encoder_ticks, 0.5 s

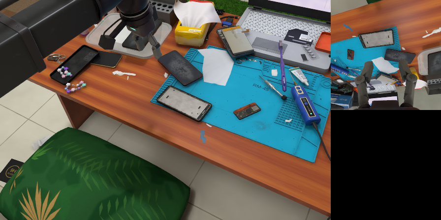R joints 8 119 109 -2 -82 3, 779 -109 218, 14 -5 -99, 19 98 -3, 44. Torso joints 311. Camera 292 -500 717, 52 39 -76, 52 -85 -8
2140,119,109,2027,1119,2079,44,311

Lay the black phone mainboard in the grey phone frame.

2221,141,131,1997,1233,2149,44,312
